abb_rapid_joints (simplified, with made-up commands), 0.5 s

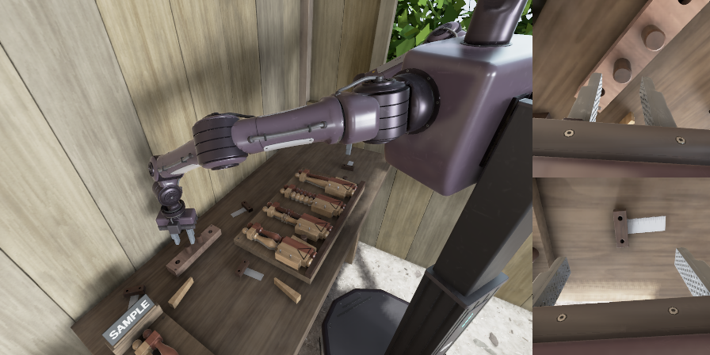R joints 97 26 -128 80 -55 12 -69, 539 -177 931, 0 1 -100, 58 -81 -1, 110. L joints 78 73 -115 56 -56 16 -126, 392 637 889, 0 0 -100, -42 -91 0, 39. Torso joints 847. Base. Camera -259 608 1546, 74 -32 -59, -43 -90 -6
T_ROB_R: MoveAbsJ [96.8,25.6,-128.4,80.4,-55.0,11.6,-69.1], v10, fine, tool0;
T_ROB_R: g_MoveTo 110.0;
T_ROB_L: MoveAbsJ [78.2,73.2,-115.4,56.5,-56.2,16.1,-125.8], v10, fine, tool0;
T_ROB_L: g_MoveTo 39.3;
Set_torso [846.9];
Set_base [0.0,0.0,0.0];

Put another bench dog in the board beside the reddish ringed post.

T_ROB_R: MoveAbsJ [96.8,25.7,-128.4,80.4,-55.0,11.6,-69.1], v10, fine, tool0;
T_ROB_L: MoveAbsJ [71.2,69.3,-115.3,52.3,-49.6,18.6,-122.7], v80, fine, tool0;
